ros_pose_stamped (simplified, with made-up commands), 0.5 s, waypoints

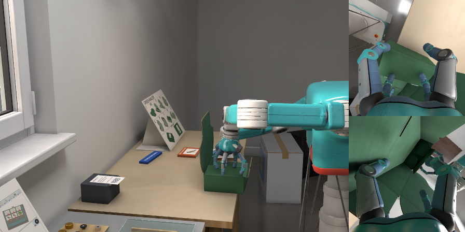R 485 -94 812, -2 96 -28, 16 28 95, 95, tips 0 -54 123, 55 0 123, 0 54 123, -54 0 123. L 433 140 851, 4 2 -100, 32 95 3, 89, tips 0 51 124, 51 0 123, 0 -51 123, -50 0 123. Base. Camera 280 1746 1410, 22 -95 -21, -98 -22 -1
right_pose: {position: {x: 0.4847, y: -0.0943, z: 0.8119}, orientation: {x: -0.055, y: -0.799, z: -0.596, w: 0.057}}
right_gripper: {position: 0.0946}
right_thumb: {thumb_x: 0.0000, thumb_y: -0.0537, thumb_z: 0.1232}
right_index: {index_x: 0.0548, index_y: 0.0000, index_z: 0.1230}
right_middle: {middle_x: 0.0000, middle_y: 0.0543, middle_z: 0.1233}
right_ring: {ring_x: -0.0543, ring_y: 0.0000, ring_z: 0.1232}
left_pose: {position: {x: 0.4334, y: 0.1397, z: 0.8512}, orientation: {x: 0.161, y: 0.987, z: 0.013, w: 0.020}}
left_gripper: {position: 0.0887}
left_thumb: {thumb_x: 0.0000, thumb_y: 0.0511, thumb_z: 0.1236}
left_index: {index_x: 0.0514, index_y: 0.0000, index_z: 0.1233}
left_middle: {middle_x: 0.0000, middle_y: -0.0511, middle_z: 0.1232}
left_ring: {ring_x: -0.0503, ring_y: 0.0000, ring_z: 0.1231}
base: {forward: 0.0000, left: 0.0000, turn_left: 0.000}

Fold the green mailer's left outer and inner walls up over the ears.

right_pose: {position: {x: 0.4828, y: -0.0948, z: 0.8057}, orientation: {x: -0.056, y: -0.800, z: -0.594, w: 0.060}}
right_gripper: {position: 0.1107}
right_thumb: {thumb_x: 0.0000, thumb_y: -0.0693, thumb_z: 0.1207}
right_index: {index_x: 0.0543, index_y: 0.0000, index_z: 0.1233}
right_middle: {middle_x: 0.0000, middle_y: 0.0546, middle_z: 0.1233}
right_ring: {ring_x: -0.0521, ring_y: 0.0000, ring_z: 0.1232}
left_pose: {position: {x: 0.3985, y: 0.1373, z: 0.8461}, orientation: {x: -0.194, y: 0.981, z: 0.008, w: 0.018}}
left_gripper: {position: 0.0891}
left_thumb: {thumb_x: 0.0000, thumb_y: 0.0509, thumb_z: 0.1237}
left_index: {index_x: 0.0513, index_y: 0.0000, index_z: 0.1234}
left_middle: {middle_x: 0.0000, middle_y: -0.0510, middle_z: 0.1233}
left_ring: {ring_x: -0.0504, ring_y: 0.0000, ring_z: 0.1231}
